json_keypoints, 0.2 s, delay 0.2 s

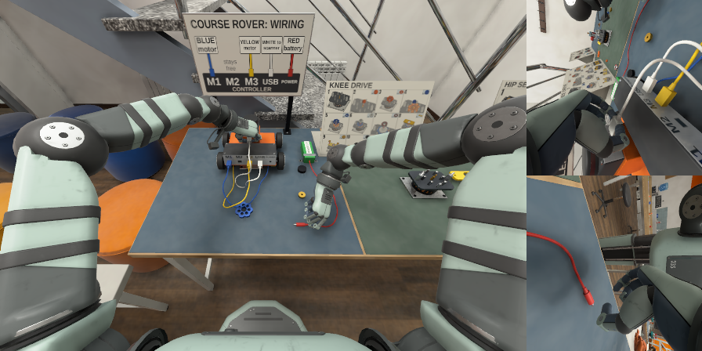R 394 -133 53, 2 49 -87, -100 2 -1, 14, tips 14 20 91, 14 58 91, 6 36 62, -8 34 55. L 649 48 142, 43 -2 -90, -3 100 -4, 6, tips 14 -26 91, 15 -51 92, 5 -38 52, -9 -36 47. Base. Head 0 49. Camera 134 0 545, 66 0 -75, 0 -100 0
{"right": {"points": [391.9, -191.3, 158.1, 411.2, -132.9, 53.6, 377.0, -132.1, 53.4], "thumb": [14.2, 20.3, 90.9], "index": [14.4, 57.8, 91.5], "middle": [5.7, 36.3, 62.5], "ring": [-8.5, 34.1, 55.2]}, "left": {"points": [598.0, 50.7, 250.0, 648.9, 60.8, 141.1, 649.8, 34.8, 142.2], "thumb": [14.3, -25.5, 91.0], "index": [15.0, -50.7, 91.7], "middle": [5.3, -37.6, 52.1], "ring": [-8.7, -36.0, 46.8]}, "base": [0.0, 0.0, 0.000], "head": [0.000, 0.850]}

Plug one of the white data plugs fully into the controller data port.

{"right": {"points": [391.8, -191.3, 158.1, 411.1, -132.9, 53.7, 376.7, -132.1, 53.4], "thumb": [14.2, 20.1, 90.9], "index": [14.4, 57.9, 91.4], "middle": [5.7, 36.3, 62.6], "ring": [-8.5, 34.1, 54.7]}, "left": {"points": [610.4, 52.0, 244.3, 663.0, 57.2, 136.1, 664.4, 37.3, 137.7], "thumb": [15.4, -34.8, 87.0], "index": [16.5, -41.8, 86.7], "middle": [5.3, -37.7, 52.0], "ring": [-8.7, -36.1, 46.7]}}
